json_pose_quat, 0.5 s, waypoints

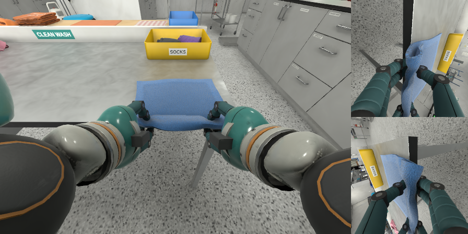R 370 -86 815, 78 10 -62, -63 0 -78, 1, tips 0 -11 147, 12 7 148, -12 7 147. L 370 70 812, 76 -10 -65, 65 1 76, 1, tips 0 13 147, 12 -4 147, -12 -5 147. Base. Head 0 48. Camera 187 0 1036, 67 0 -74, 0 -100 0
{"right": {"position": [0.370, -0.086, 0.815], "rotation": [0.339, -0.651, 0.622, -0.273], "gripper": 0.001, "thumb": [0.000, -0.011, 0.147], "index": [0.012, 0.007, 0.148], "middle": [-0.012, 0.007, 0.147]}, "left": {"position": [0.370, 0.070, 0.812], "rotation": [0.328, 0.654, 0.629, 0.262], "gripper": 0.001, "thumb": [0.000, 0.013, 0.147], "index": [0.012, -0.004, 0.147], "middle": [-0.012, -0.005, 0.147]}, "base": [0.000, 0.000, 0.000], "head": [0.000, 0.836]}

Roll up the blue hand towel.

{"right": {"position": [0.369, -0.086, 0.817], "rotation": [0.327, -0.656, 0.628, -0.261], "gripper": 0.000, "thumb": [0.000, 0.004, 0.140], "index": [0.012, -0.003, 0.143], "middle": [-0.012, -0.004, 0.143]}, "left": {"position": [0.370, 0.071, 0.814], "rotation": [0.317, 0.659, 0.634, 0.250], "gripper": 0.000, "thumb": [0.000, -0.002, 0.140], "index": [0.012, 0.006, 0.143], "middle": [-0.012, 0.005, 0.143]}, "head": [-0.001, 0.836]}
